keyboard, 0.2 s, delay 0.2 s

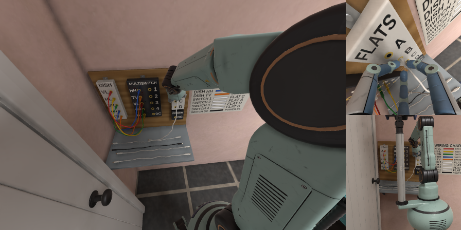R 18 373 555, 5 72 69, 31 65 -70, 19, tips 0 -17 147, 15 9 146, -15 10 147. Base. Head -25 43. Camera 1544, 0 69 73, 100 0 0

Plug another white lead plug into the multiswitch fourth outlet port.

> a20 r1 s20 q2 z6
